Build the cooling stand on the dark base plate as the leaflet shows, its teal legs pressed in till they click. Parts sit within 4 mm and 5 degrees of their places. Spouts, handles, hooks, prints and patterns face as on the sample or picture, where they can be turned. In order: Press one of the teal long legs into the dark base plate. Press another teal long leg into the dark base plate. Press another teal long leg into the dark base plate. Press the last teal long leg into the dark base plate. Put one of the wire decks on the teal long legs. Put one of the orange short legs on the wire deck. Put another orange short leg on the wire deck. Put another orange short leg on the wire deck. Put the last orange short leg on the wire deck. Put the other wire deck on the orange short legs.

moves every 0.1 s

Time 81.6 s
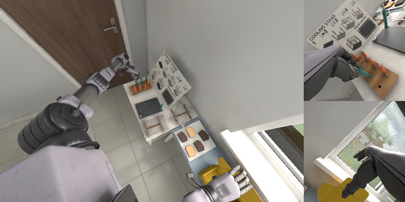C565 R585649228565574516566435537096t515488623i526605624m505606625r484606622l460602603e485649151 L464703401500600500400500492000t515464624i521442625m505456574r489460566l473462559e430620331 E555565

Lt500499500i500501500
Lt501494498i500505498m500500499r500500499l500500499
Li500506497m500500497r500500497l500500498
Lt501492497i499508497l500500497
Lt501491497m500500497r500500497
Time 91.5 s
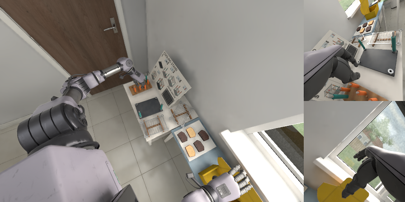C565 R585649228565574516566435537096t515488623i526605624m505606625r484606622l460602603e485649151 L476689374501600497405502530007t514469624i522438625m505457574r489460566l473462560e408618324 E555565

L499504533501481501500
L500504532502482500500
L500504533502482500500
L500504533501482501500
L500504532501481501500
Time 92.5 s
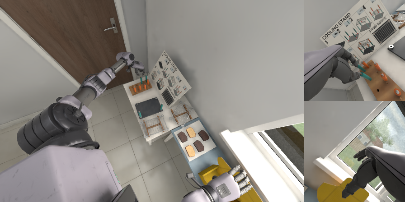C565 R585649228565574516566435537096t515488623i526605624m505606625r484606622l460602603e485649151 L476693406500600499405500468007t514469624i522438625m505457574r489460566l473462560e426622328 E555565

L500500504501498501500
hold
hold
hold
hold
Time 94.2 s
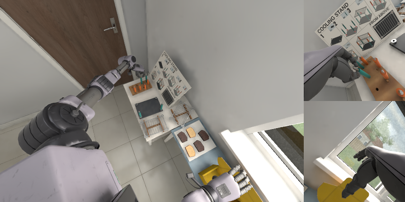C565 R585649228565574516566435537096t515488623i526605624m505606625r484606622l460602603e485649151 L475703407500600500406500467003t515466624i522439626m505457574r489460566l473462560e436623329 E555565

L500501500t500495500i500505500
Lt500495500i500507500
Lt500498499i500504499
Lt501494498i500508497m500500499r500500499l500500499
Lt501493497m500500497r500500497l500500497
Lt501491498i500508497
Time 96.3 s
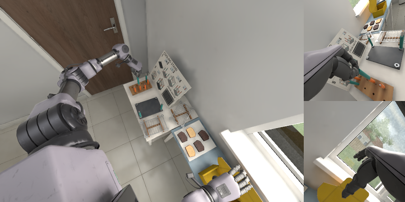C565 R585649228565574516566435537096t515488623i526605624m505606625r484606622l460602603e485649151 L472675386500600499404501529000t514462624i521446625m505455563r488457556l472460551e408609330 E555565

L497501477499519500500
L497501478499519500500
L497501479499519500500
L496501478499520500500
L496501478499519500500
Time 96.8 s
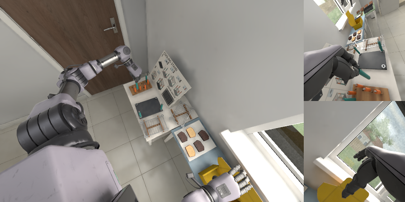C565 R585649228565574516566435537096t515488623i526605624m505606625r484606622l460602603e485649151 L470675374500600498421501561000t514462624i521446626m505455563r488457556l472460551e407609330 E555565

L497502478498519499500t505487495
L497502478498519500500
L497502479499519500500
L496503479500519500500
L496505478499519500500
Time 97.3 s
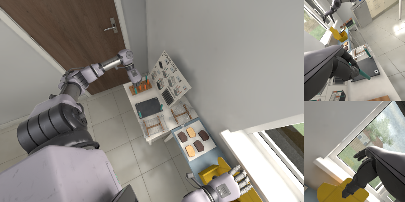C565 R585649228565574516566435537096t515488623i526605624m505606625r484606622l460602603e485649151 L468677363500600497447503585000t515462624i521446626m505455563r488457556l472460551e407612328 E555565

L497509478499519500500
L497514478499519500500
L497524479499518500500
L497531481499516500500
L498532487500511500500
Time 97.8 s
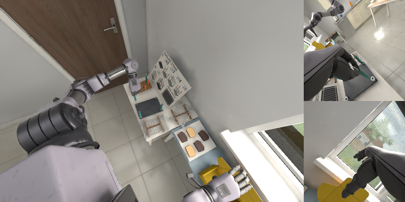C565 R585649228565574516566435537096t515488623i526605624m505606625r484606622l460602603e485649151 L466687351499600495479504598000t515462624i521446626m505455563r488457556l472460551e412624321 E555565

L499527495500505500500
L500516499
hold
hold
hold
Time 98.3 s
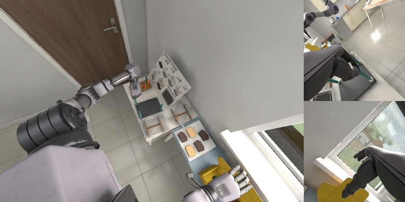C565 R585649228565574516566435537096t515488623i526605624m505606625r484606622l460602603e485649151 L466694350499600495483505599000t515462624i521446626m505455563r488457556l472460551e417629317 E555565

L499504500
L499507500
hold
L500501500
hold
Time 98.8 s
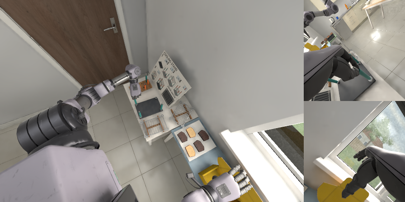C565 R585649228565574516566435537096t515488623i526605624m505606625r484606622l460602603e485649151 L466696350499600495483504598000t515462624i521446626m505455563r488457556l472460551e417630317 E555565

hold
hold
L501501500
L501503499
L500504499
L500505500
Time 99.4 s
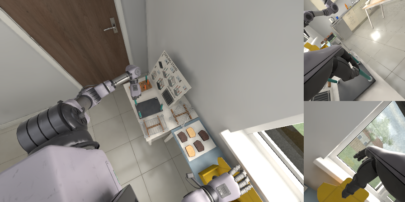C565 R585649228565574516566435537096t515488623i526605624m505606625r484606622l460602603e485649151 L466697349499600495483504598000t515462624i521446626m505455563r488457556l472460551e418631316 E555565

L500505500
L501504500
L500502500
hold
hold
hold
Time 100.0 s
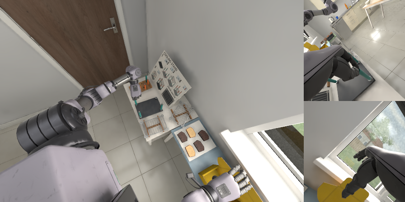C565 R585649228565574516566435537096t515488623i526605624m505606625r484606622l460602603e485649151 L466699349499600495483504598000t515462624i521446626m505455563r488457556l472460551e419632316 E555565

L500504500
L500508500
L501510499500501500500
L500511498
L498511496t502487496i499512495
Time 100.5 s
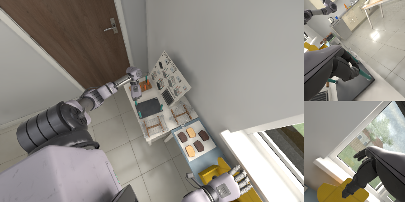C565 R585649229565574516566435537096t515488623i526605624m505606625r484606622l460602603e485649151 L467701349499600495484505599000t515463624i521446625m505455563r488457556l472460551e421633315 E555565

L498510497
L499505499
L500501500
L500500500
hold
hold
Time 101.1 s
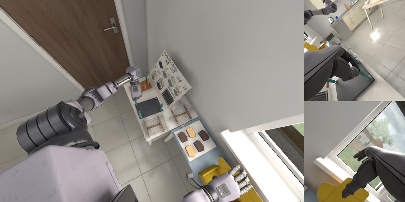C565 R585649228565575516566435537096t515488623i526605624m505606625r484606622l460602603e485649151 L466700350499600495484504599000t514462624i521446625m505455563r488457556l472460551e421633315 E555565

hold
L500500500t501493498i499506498
L500499500t501500500i500501500
Lt500501500i500499500
L500497501
L501486501500499500500t500501500i500499500
L501475503500498500500
L502472509500492500500t500504500i500495500m500500501
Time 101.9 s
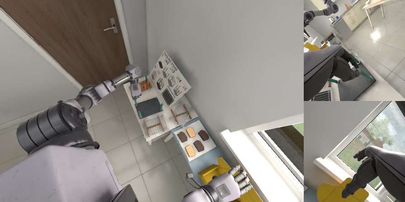C565 R585649228565574516566435537096t515488623i526605624m505606625r484606622l460602603e485649151 L467695350499600496483504598000t514464624i521443626m505455563r488457556l472460551e417630317 E555565

L505477516500486500500t501505500i501493499m500501505r500502505l500501504
L506486519500482500500i501495500m500500506r500501505
L507495520500481500500m500500506r500501505l500501504
L507500520500481500500t500501500m500500506r500501505l500501504
L507502521501481500500m500501505r500501505l500501504
